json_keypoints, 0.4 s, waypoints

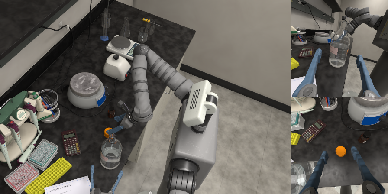R 416 -96 99, 57 -8 -82, -15 -99 0, 84. L 371 180 115, 11 -99 -5, -99 -11 0, 124. Camera 234 866 1478, 3 -66 -75, -97 -22 15
{"right": {"points": [348.3, -86.1, 197.4, 424.1, -44.4, 99.3, 408.8, -147.3, 98.9]}, "left": {"points": [358.0, 299.2, 121.2, 299.0, 172.4, 114.9, 442.2, 187.6, 115.2]}}

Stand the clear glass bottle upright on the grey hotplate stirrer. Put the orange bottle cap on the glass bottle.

{"right": {"points": [350.4, -87.3, 189.3, 425.9, -45.6, 91.0, 410.6, -148.5, 90.5]}, "left": {"points": [359.4, 287.2, 121.6, 300.3, 160.5, 114.9, 443.5, 175.5, 115.2]}}
